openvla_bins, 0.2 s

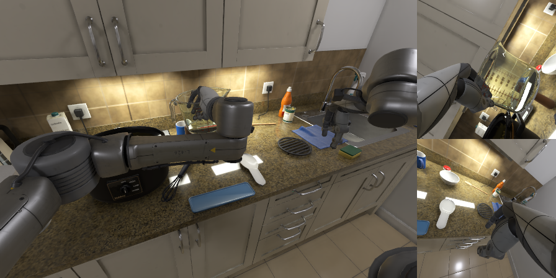R 364 -4 540, 0 85 53, 20 -52 83, 31, tips 13 18 134, 16 84 135, 6 47 80, -11 43 71. L -40 -87 597, -53 30 79, 2 94 -35, 3, tips 16 -35 135, 22 -52 130, 9 -57 136, -10 -71 132. Base. Camera 1495, 0 -85 -53

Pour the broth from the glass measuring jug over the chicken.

128 128 128 128 128 128 77 128 128 128 128 128 128 128 128 128 128 128 128 150 150 149 128 128 128 0 128 129 128 128 128 128 129 127 129 128 128 128 128 128 128
